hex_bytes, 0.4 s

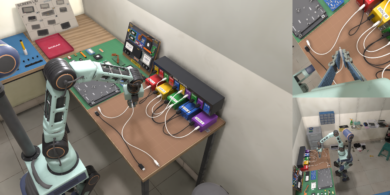R -89 979 976, -9 94 33, 97 1 25, 10. Base. Camera 1082, -1 69 72, 100 1 0

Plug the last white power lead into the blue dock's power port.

679B216B26B1816B92FFF800800800
